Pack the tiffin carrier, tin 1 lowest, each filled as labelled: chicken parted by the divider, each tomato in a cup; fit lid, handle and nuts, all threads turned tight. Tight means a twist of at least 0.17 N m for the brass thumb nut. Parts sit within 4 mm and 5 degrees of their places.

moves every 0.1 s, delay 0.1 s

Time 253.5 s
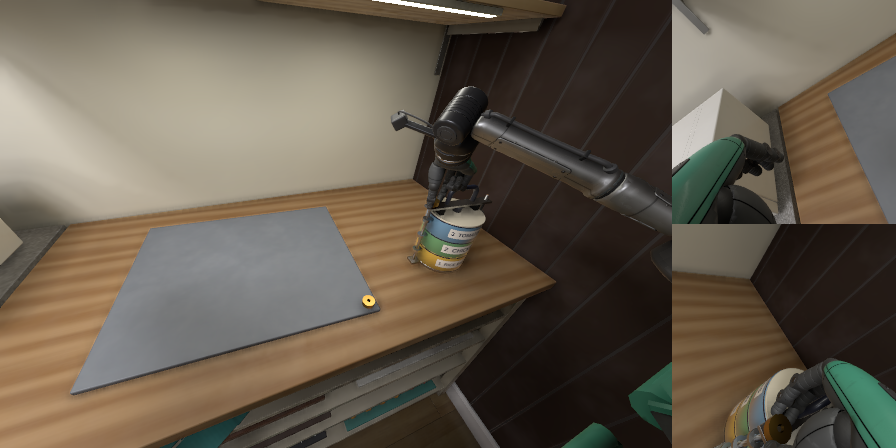C537 R562565367500600501562499579020t515528625i524564625m506564625r490541557l478540552e609538293 L393538278501600499553499415096t515512623i521394624m504394625r487393622l472396602e380533188

R503499500499497500500t501500500i499500500m500499500r500499500l500499500
R502499500499493500500t500499500i499501500m500501500l500499501
R502500500500488500500t500499500i500502500m500502500r500499500
R501500500499476500500t499499500i500503500m500503500
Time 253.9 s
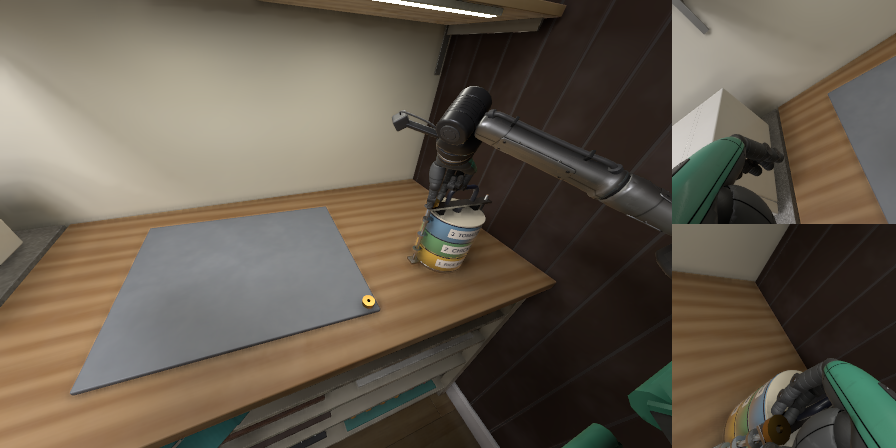C537 R563565368500600501555499584024t516526625i523565625m506565625r490541557l478540552e611537291 L393538278501600499553499415096t515512623i521394624m504394625r487393622l472396602e380533188

R501500500499460500500t499498500i500503500m500504500
R501500500499448500500t499497500i500502500m500504500
R501500499500443501500r500500502l501500501
R500500499500443501500t500499499i500501500m500501500
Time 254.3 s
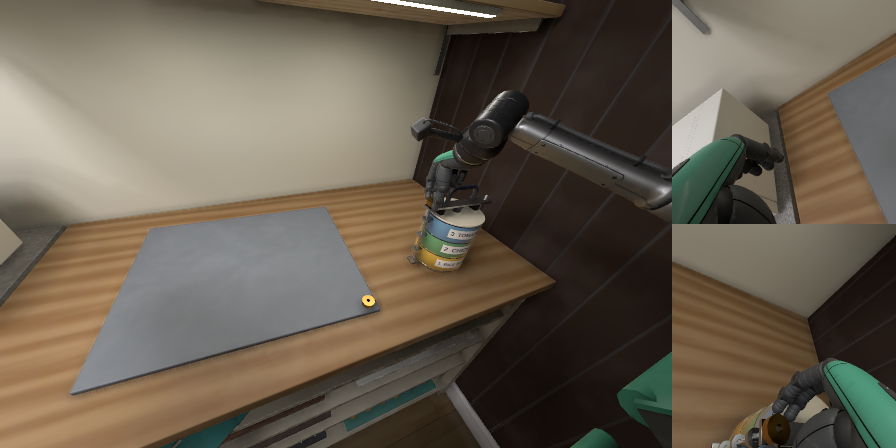C537 R563565368501600500496500600030t515523625i523568625m506569626r490541557l478540552e618536281 L392538278501600499553499415096t515512623i521394624m504394625r487393622l472396602e380533188

R500499500500443501500r500500505l501499505
R500499501500443501500t500501500l500499504
R500499501500443501500t500501500
R500500501500443501500r500500502l500500502
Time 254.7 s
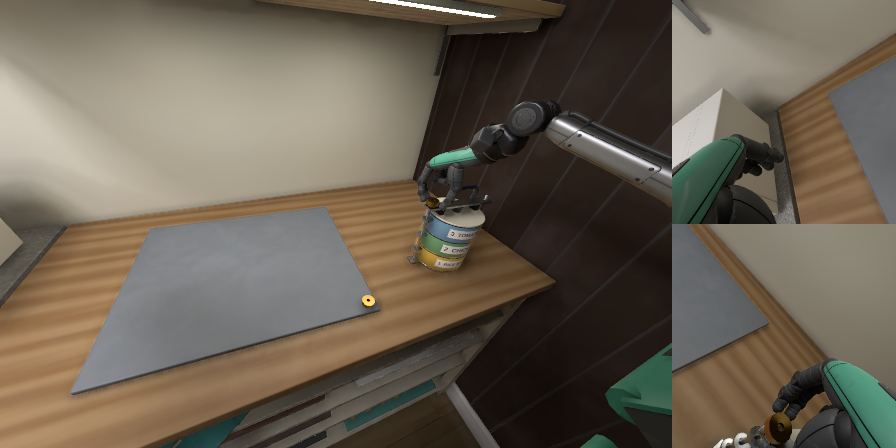C537 R563565368501600500434501575031t515523625i523568625m506570626r490541562l478539556e619536279 L392538278501600499553499415096t515512623i521394624m504394625r487393622l472396602e380533188

R500499500500443501500i500501501r500500502l501500502e480501532
R500499500500448501500r500500502
R499498500501458501500r500500502l501500502
R499501499500472500500r500500502
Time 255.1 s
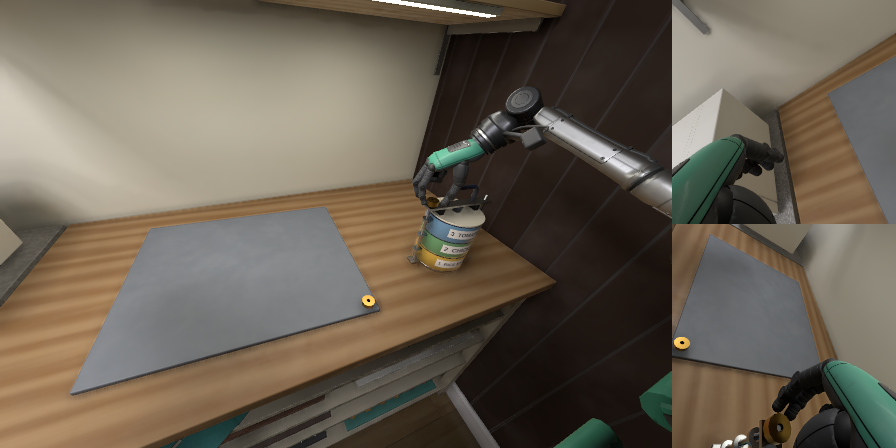C537 R562565367499600501401499511031t515524625i523570626m506570626r490541564l479539558e611537290 L392538278501600499553499415096t515512623i521394624m504394625r487393622l472396602e380533188

R500500499500486500500
R501499500
hold
hold
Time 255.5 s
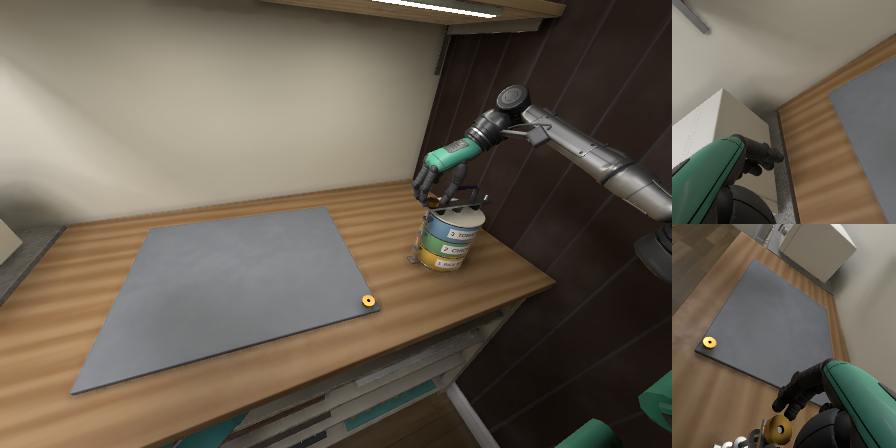C537 R562565367499600501400499492030t515524625i523570626m506570626r490541565l479539560e607537295 L392538278501600499553499415096t515512623i521394624m504394625r487393622l472396602e380533188

R500500500500503499500t500503500i500495500m500497500
R500500500500505499500t500505500i500493500m500495500
R500500500500511500500t500505500i500493500m500495500
R500499500500519501500t500505500i500493500m500494500
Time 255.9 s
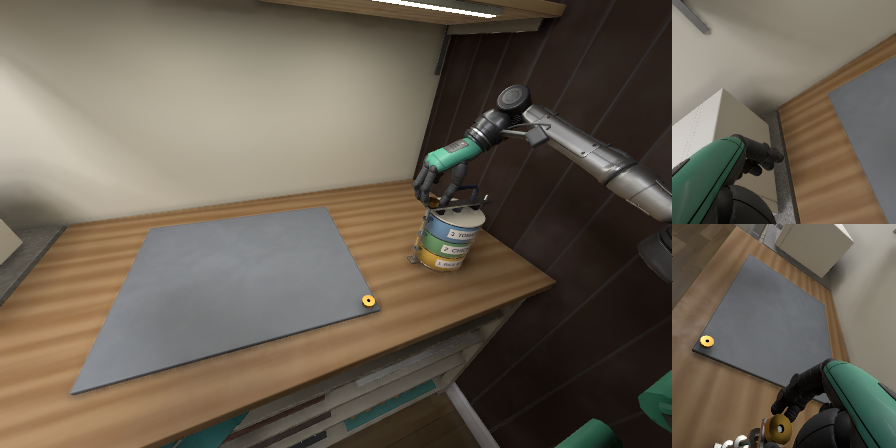C537 R562565367500600501400500497023t515527625i524565626m506566626r490541566l479539560e607537295 L392538278501600499553499415096t515512623i521394624m504394625r487393622l472396602e380533188

R500500500500533500500t499500500i500498499m500497500
R501500500500546500500t500505499i500496499m500498499
R501500500500554500500t501510497i499495498m500496498r500500498l500501498
R501500500501556500500t502513496i499493498m500495497r500500497l501500497
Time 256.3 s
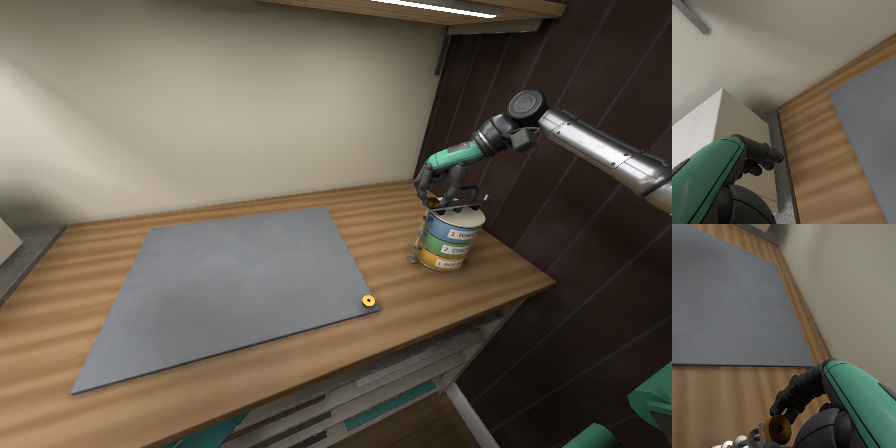C537 R562565368500600500411500545021t515528625i524563626m506565626r490541565l479539560e614537287 L392538278501600499553499415096t515512623i521394624m504394625r487393622l472396602e380533188

R501500500501556500500
R501500500501556500500t501512497i498491497m499493497r500500497l501500497
R501500501500557501500r500500497
R501499501500557501500l500500498
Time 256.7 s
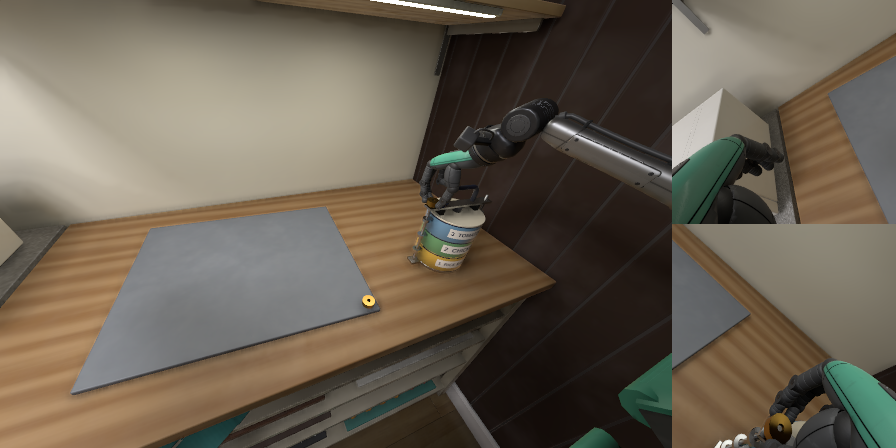C537 R563565368501600501467500594020t516529624i524563626m506565625r490541562l479539556e619536278 L393538278501600499553499415096t515512623i521394624m504394625r487393622l472396602e380533188

R502499501500557500500r500500497l500500498
R502499500500555500500
R502499500501547500500i499492498m500494498r500501497l500501498e479502530
R502499500501536499500
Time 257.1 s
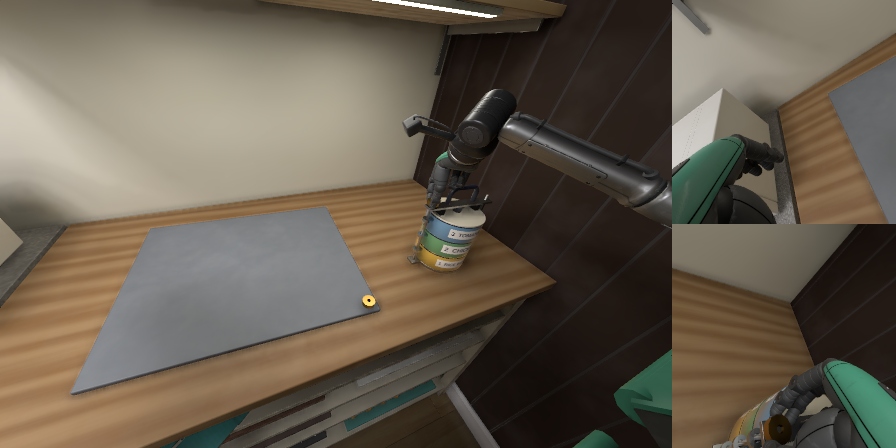C537 R563565368499600500541500591020t516528624i524562626m506564625r490540559l479539554e615537286 L393538278501600499553499415096t515512623i521394624m504394625r487393622l472396602e380533188

R502499500500520499500
Rr499501499l500501499
hold
R502499499500500500500
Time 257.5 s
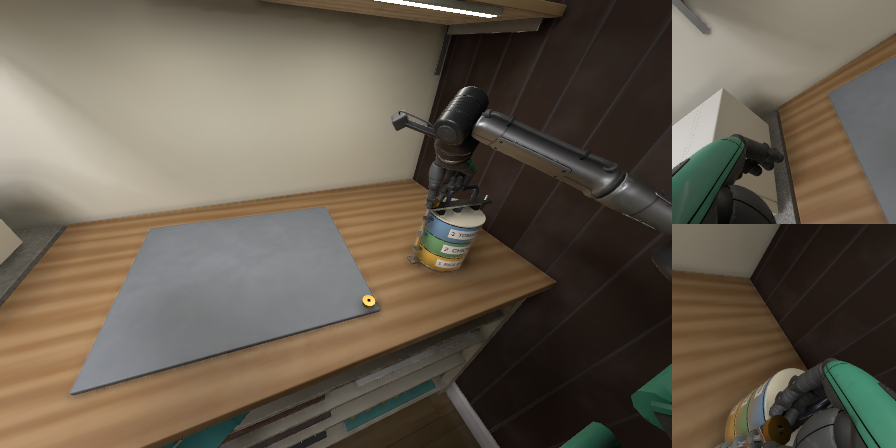C537 R563565368500600501562499579020t516528625i524562626m506563625r490542557l478541552e609537292 L393538278501600499553499415096t515512623i521394624m504394625r487393622l472396602e380533188

Rm500495499r500501499l500501499
hold
R501499500500498500500t500507499i499496499m500498499
R501499500500497500500t500501500i500499500m500500499r500499501l500499501
R501500499499493500500t500499500i500501500m500501499
R501500499499487500500t500499500i500502500m500502500
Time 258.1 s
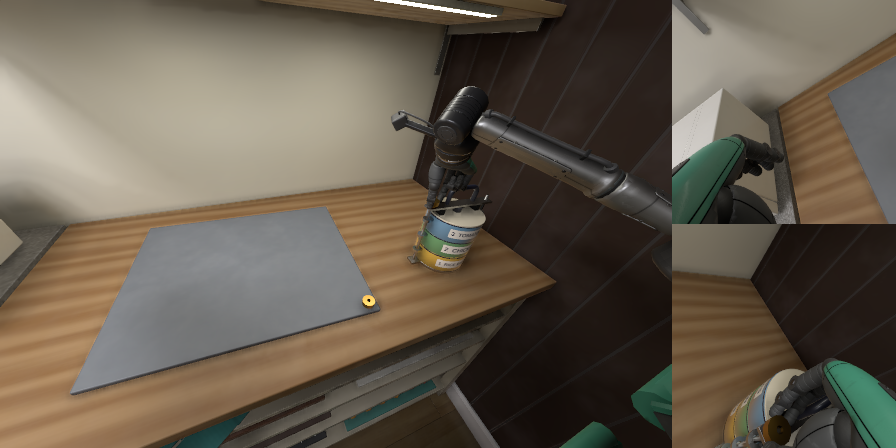C537 R563565368500600501561499579021t516527625i524562626m506564625r490542556l478542551e610537292 L393538278501600499553499415096t515512623i521394624m504394625r487393622l472396602e380533188

R501500500499475501500t500498500i500502500m500503500
R500500500500459501500t499498499i500503499m500503500
R501500499500447500500t498496499i500506499m500504500r500500502l501499502
R500500498500443500500l501498503
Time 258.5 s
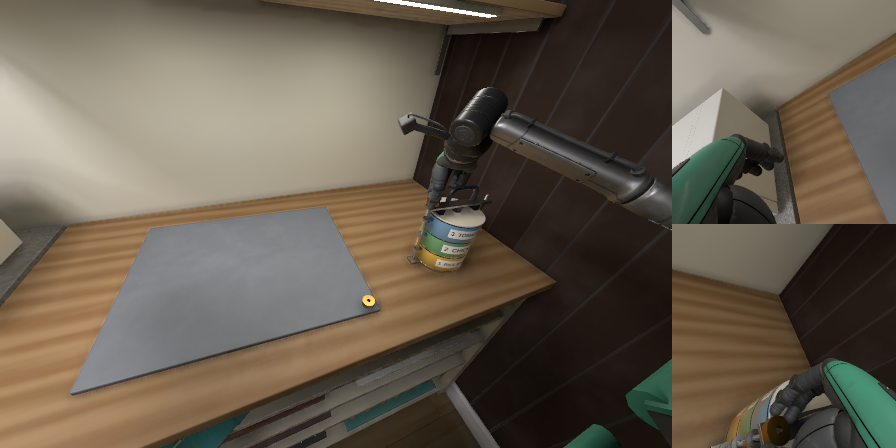C537 R563565368501600500525500597027t517524625i524565626m506567625r490541557l478541552e616537283 L393538278501600499553499415096t515512623i521394624m504394625r487393622l472396602e380533188

R500500499500442501500t498499500i499503500r500499506l501499505
R499499500500442501500t499502500r500500504
R499499501501442502500r500500503l500500503
R499498501501443502500r500500502
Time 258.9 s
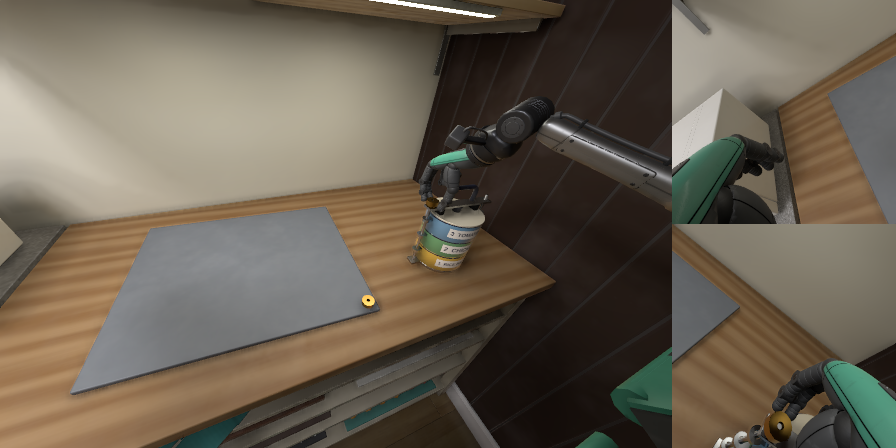C537 R563565368502600499458502591032t515523624i524569625m506569625r490541562l479539557e619536279 L392538278501600499553499415096t515512623i521394624m504394625r487393622l472396602e380533188

R500499501501443502500r500499503l500500502
R499499500500443501500r500500502e480502531
R499500500500448501500r500500502
R499498500501458501500
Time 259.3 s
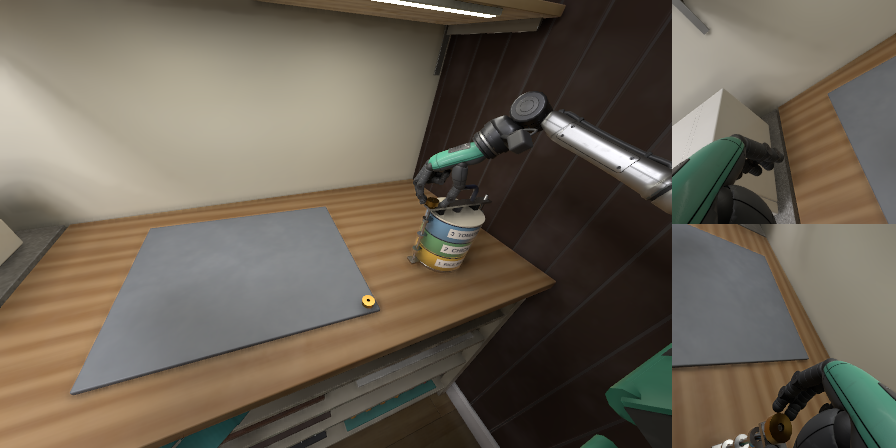C537 R562565367500600500403500526030t515524624i524569625m506569625r490540565l478539559e611537290 L392538278501600499553499415096t515512623i521394624m504394625r487393622l472396602e380533188

R500500500500472500500
R500499500500487500500
hold
hold
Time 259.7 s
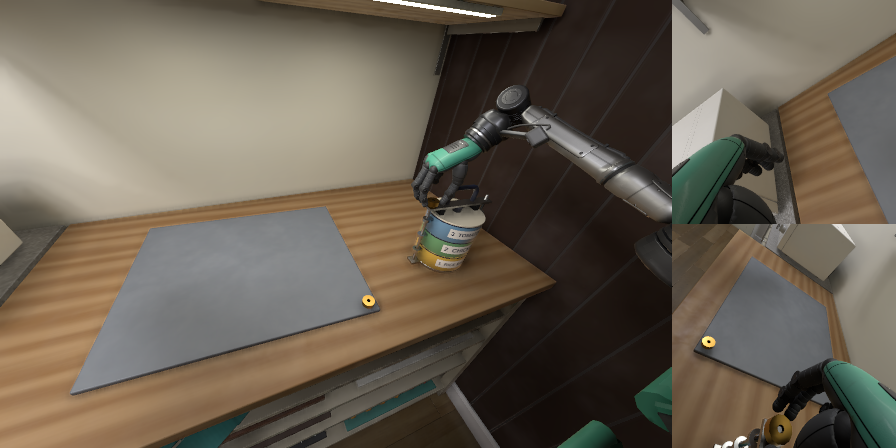C537 R562565367499600500400499493030t515524624i524569625m506569625r490540566l478539559e607537295 L392538278501600499553499415096t515512623i521394624m504394625r487393622l472396602e380533188

hold
R501500500500502499500t500502500i500497500m500497500
R501500500500505499500t500504500i500495500m500495500
R500500500500511500500t500504500m500495500
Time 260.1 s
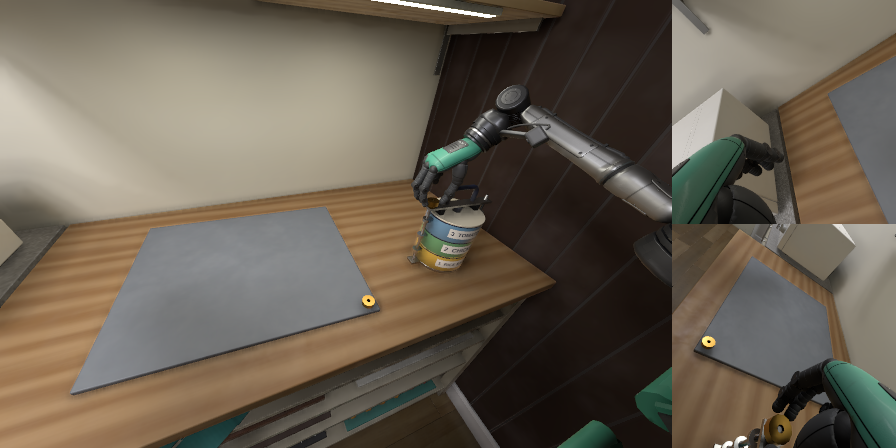C537 R562565367500600500400500495028t515525624i524568625m506568625r490540566l478539559e607537295 L392538278501600499553499415096t515512623i521394624m504394625r487393622l472396602e380533188

R500499500500519500500t500504500i500495500m500495500
R501500500500533500500t500499500i500499500m500499500
R501500500501546500500t501504499i500498499m500498499r500500499
R501500499501554500500t501509498i499496499m500496498r500500497l501500497
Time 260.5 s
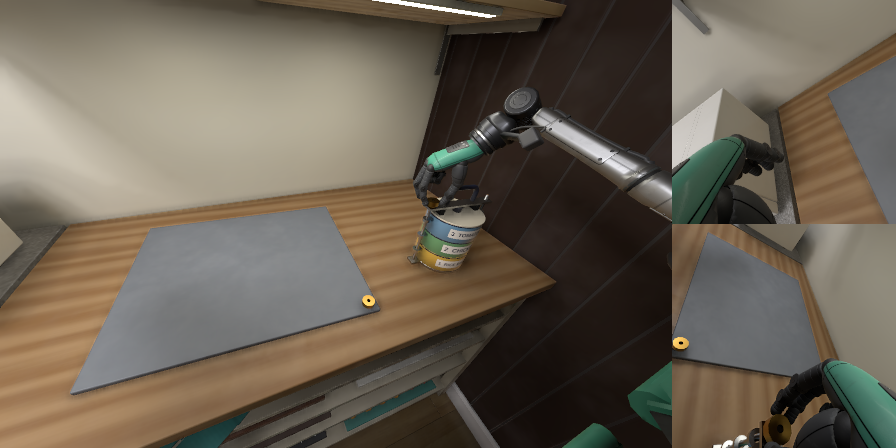C537 R562565368500600500404500528023t515527624i524565626m506565626r490540566l478539559e611537290 L393538278501600499553499415096t515512623i521394624m504394625r487393622l472396602e380533188

R501499500501556500500t501511497i499494498m500495497
R501500500500556501500t501509498m500495498r500500497
R500500500501556501500t501509498i499493498m500494498r500500497l501501498
R500499500501556500500l501501498
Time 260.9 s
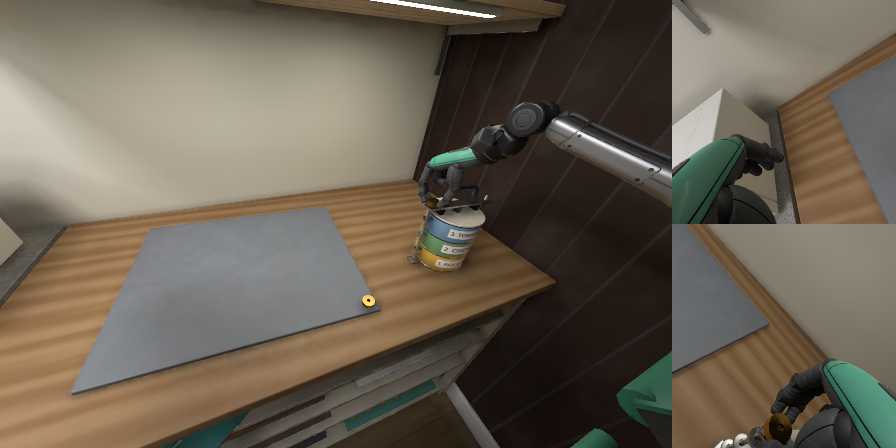C537 R563565368500600500458500591020t515529624i524565625m506565625r490540562l479539556e619536278 L392538278501600499553499415096t515512623i521394624m504394625r487393622l472396602e380533188

R501499501500556500500r500500497l500501498
R501500501500557500500r500500497l500500498
R501499501500555500500e480503532
R501499500501547500500r500501497l500501498
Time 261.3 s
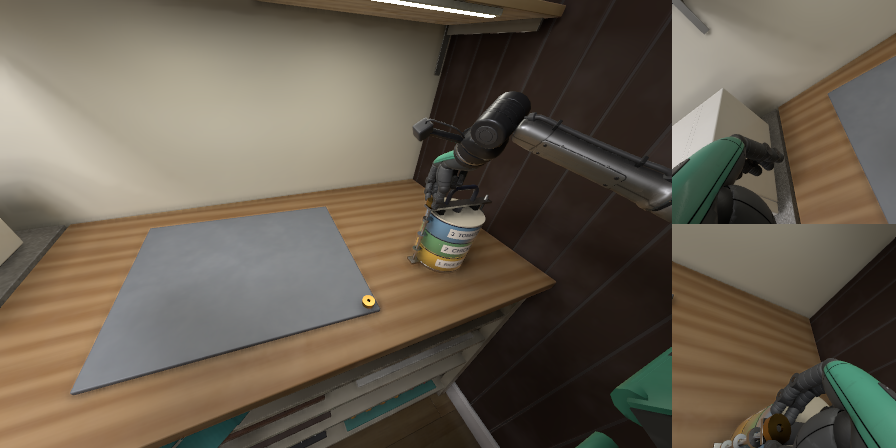C537 R563565368500600500524500597020t515529624i524564625m507564625r490540559l479540554e617537283 L393538278501600499553499415096t515512623i521394624m504394625r487393622l472396602e380533188

R501499500501536500500
R501499500500521500500
Rt501511497r499501499l500501499
hold
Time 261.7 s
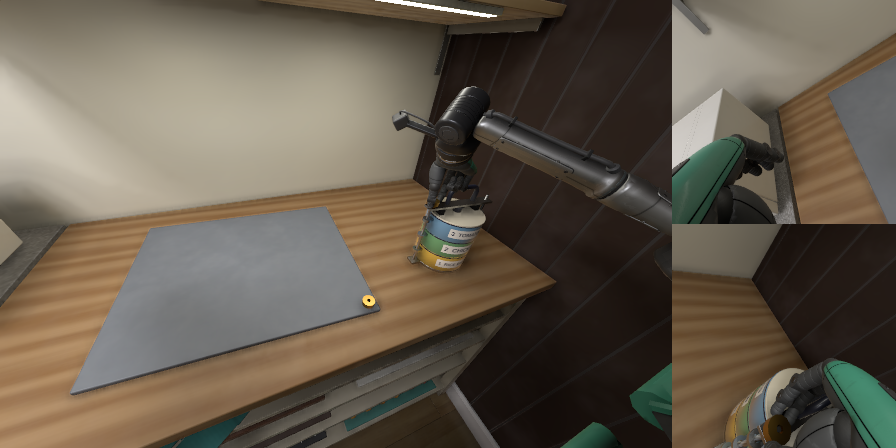C537 R563565368499600500562500578020t515528624i524564625m506563625r490541557l478541552e610537292 L393538278501600499553499415096t515512623i521394624m504394625r487393622l472396602e380533188

hold
R501499500500498499500t500506499i500497500m500498500
R501499500500495500500t500500501i500499500m500499500r501500500
R501499500500489500500t500499500i500501500m500501500
R501500500500482500500t500499500i500502500m500502500
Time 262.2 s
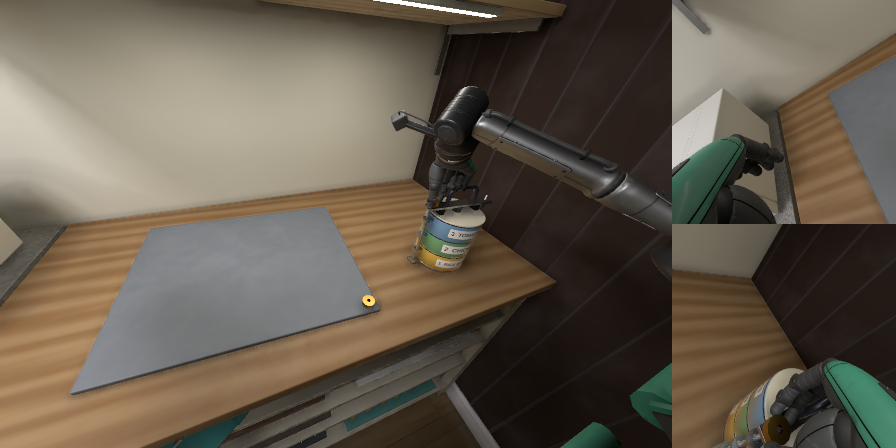C537 R563565368500600500560500580022t515527625i524564626m507564625r490542557l478542551e610538292 L393538278501600499553499415096t515512623i521394624m504394625r487393622l472396602e380533188

R500500499500468500500t499499499i500503499m500503499
R500500499500454500500t499498500i500503500m500503500
R500500499500445500500
R500500499500443501500t500498500m500502500
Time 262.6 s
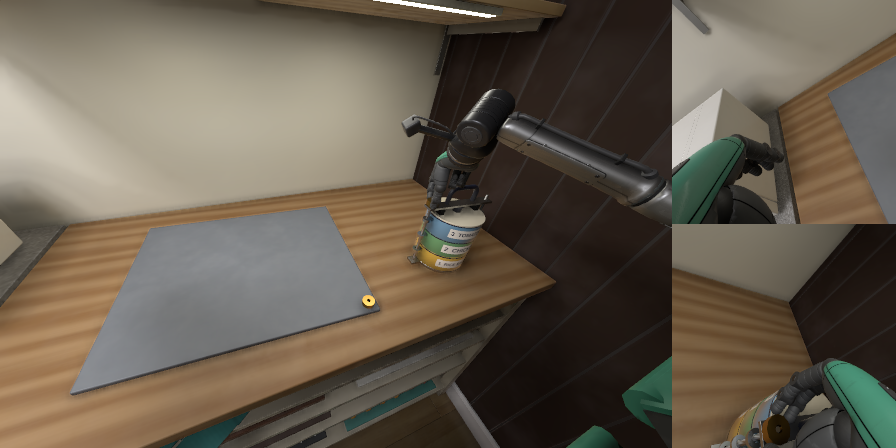C537 R563565368501600500515500599027t515525625i524567625m507567625r491542557l478542551e617536282 L392538278501600499553499415096t515512623i521394624m504394625r487393622l472396602e380533188

R500500500500443501500t500500499i500501500m500502500r500498502l500499501
R499499501501443501500r499499504l500498505
R499499501501442501500
R499499500500442501500m500501500r500500502
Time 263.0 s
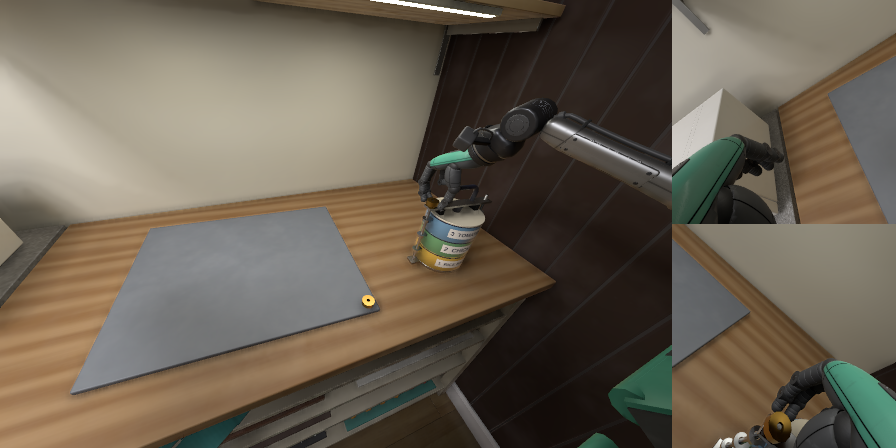C537 R563565368501600500450501586029t515524624i524569625m507569625r491540558l478541553e619536279 L392538278501600499553499415096t515512623i521394624m504394625r487393622l472396602e380533188

R500500500500443501500t500500501r500501504e483502529
R500500500500445501500l500500502
R499498500501453501500
R499500499500464500500r500500502
